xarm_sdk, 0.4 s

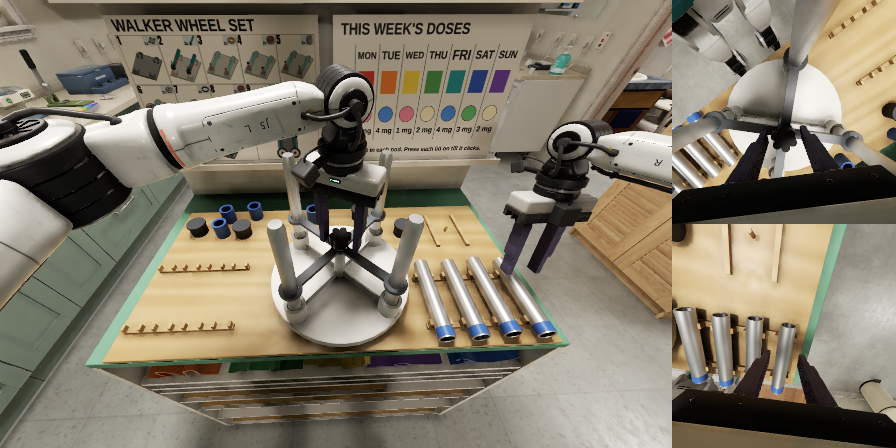R 437 -416 78, -26 0 -97, 0 -100 0, 50. L 470 -28 149, 0 0 -100, 46 89 0, 58. Base. Head -3 44. Camera 152 -4 498, 72 -3 -69, -5 -100 0
right.set_servo_cartesian([437.2, -415.9, 78.2, 179.8, 15.1, 0.0])
right.set_gripper_position(334)
left.set_servo_cartesian([470.3, -28.2, 148.8, -179.9, -0.1, 152.5])
left.set_gripper_position(387)
base.move(0.0, 0.0, 0.0)
head.move(-2.8, 43.9)

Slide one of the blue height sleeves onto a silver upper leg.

left.set_servo_cartesian([470.6, -27.4, 175.6, -179.1, 0.0, 154.0])
base.move(-0.2, 0.0, 0.0)
head.move(-2.9, 43.7)
